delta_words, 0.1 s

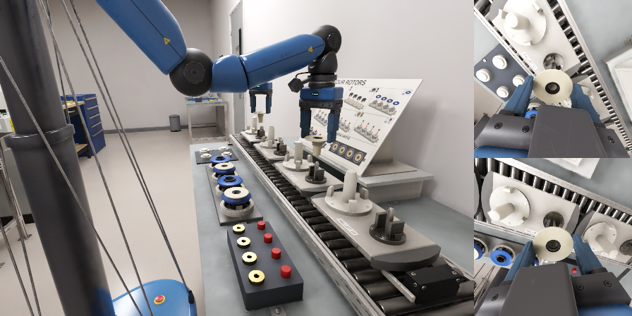R 209 156 648, 0 100 0, 67 0 -75, 66. L 104 155 1158, 0 100 0, 83 0 -55, 66. Base. Camera 322, -1 31 95, 100 3 0

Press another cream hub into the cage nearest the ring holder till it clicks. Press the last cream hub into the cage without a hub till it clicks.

R left 24 up 9 away 10 tipaway 0 close 10 L left 19 up 9 near 22 tipaway 0 close 11 B500500500
